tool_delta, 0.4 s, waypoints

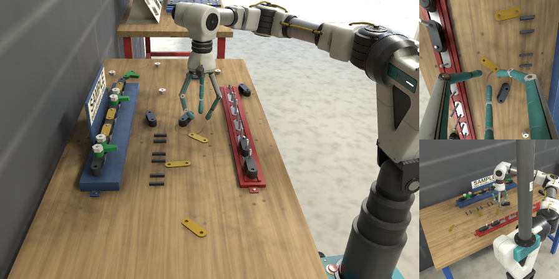R -14 589 1085, -1 100 -4, -85 1 53, 39, tips 0 -26 199, 22 14 199, -22 13 199. Base. Camera 666, 1 53 85, 100 -3 0

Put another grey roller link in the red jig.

R504680506500496488499t500500500i500500500m500500500 B500500500
